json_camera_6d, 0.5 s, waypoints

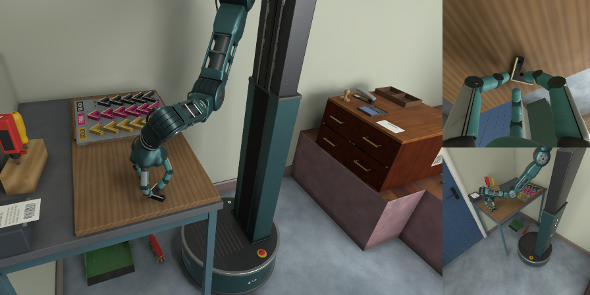R -200 110 848, -6 84 55, 80 37 -47, 31, tips 0 -24 152, 21 12 153, -20 12 152. Base. Camera 1487, 6 -83 -55
{"arm": {"position": [-0.200, 0.110, 0.848], "rotation": [0.592, -0.408, 0.695, 0.803, 0.367, -0.469], "gripper": 0.031, "thumb": [0.000, -0.024, 0.152], "index": [0.021, 0.012, 0.153], "middle": [-0.020, 0.012, 0.152]}, "base": [0.000, 0.000, 0.000]}

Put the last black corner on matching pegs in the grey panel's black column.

{"arm": {"position": [-0.203, 0.127, 0.859], "rotation": [0.597, -0.407, 0.691, 0.800, 0.370, -0.472], "gripper": 0.020, "thumb": [0.000, -0.018, 0.152], "index": [0.015, 0.009, 0.153], "middle": [-0.016, 0.010, 0.152]}, "base": [0.000, 0.000, 0.000]}
